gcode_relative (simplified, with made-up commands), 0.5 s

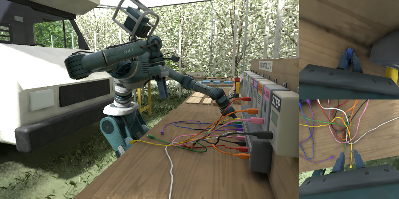R 326 -381 232, 22 1 -98, -1 -100 -1, 28. L 646 46 16, 60 10 -79, 17 -99 0, 14. Base. Camera 549 -1181 368, -33 93 -18, 94 34 -2

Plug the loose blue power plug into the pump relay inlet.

T2 G91 G1 X-7.6 Y8.6 Z21.0 A0.0 B0.0 C0.0 S0.0
